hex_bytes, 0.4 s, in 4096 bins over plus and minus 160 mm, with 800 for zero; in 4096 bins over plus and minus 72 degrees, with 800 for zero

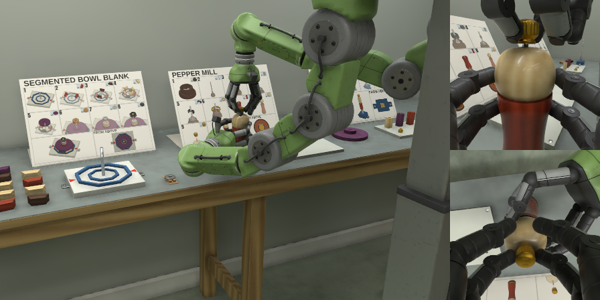R 64 410 1502, 0 100 1, -94 0 -34, 15, tips 18 -15 147, 18 16 146, -18 16 147, -18 -16 146. L 57 475 1517, 56 -14 82, 83 0 -56, 49, tips 19 32 146, 18 -33 146, -18 -29 146, -18 29 146. Base. Camera 603, 1 34 94, 100 -2 0

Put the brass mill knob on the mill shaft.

7BF8A48027F5807D15E0E800800800800800800800800800800800800800800800800800800BAF800800800800800800800800800800800800800800800
